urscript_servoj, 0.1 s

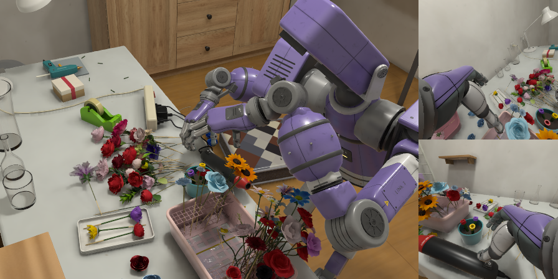R joints -16 13 68 132 97 -73 -11, 233 -370 801, 23 52 -82, 97 -22 13, 62, tips 15 8 124, 21 85 126, 4 85 125, -12 86 122. L joints 117 7 -54 114 61 -88 56, 425 -161 1051, 0 -30 -95, -73 66 -20, 96, tips 15 12 123, 21 -106 124, 4 -106 125, -13 -107 122. Torso joints 303. Base. Camera 1058 392 1737, -58 -52 -63, -70 71 6
servoj([-0.2816, 0.2201, 1.1821, 2.3077, 1.6855, -1.2703, -0.1863]) # right
rq_move(90) # right
set_thumb([0.015, 0.008, 0.124]) # right
set_index([0.021, 0.085, 0.126]) # right
set_middle([0.004, 0.085, 0.125]) # right
set_ring([-0.012, 0.086, 0.122]) # right
servoj([2.0353, 0.1262, -0.9430, 1.9889, 1.0616, -1.5410, 0.9821]) # left
rq_move(0) # left
set_thumb([0.015, 0.012, 0.123]) # left
set_index([0.021, -0.106, 0.124]) # left
set_middle([0.004, -0.106, 0.125]) # left
set_ring([-0.013, -0.107, 0.122]) # left
set_torso([0.303])
set_base([0.000, 0.000, 0.0000])

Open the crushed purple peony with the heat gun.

servoj([-0.2709, 0.2208, 1.1899, 2.2551, 1.8037, -1.3070, -0.1899]) # right
set_thumb([0.015, 0.008, 0.125]) # right
set_index([0.021, 0.086, 0.125]) # right
set_middle([0.004, 0.085, 0.126]) # right
set_ring([-0.012, 0.085, 0.122]) # right
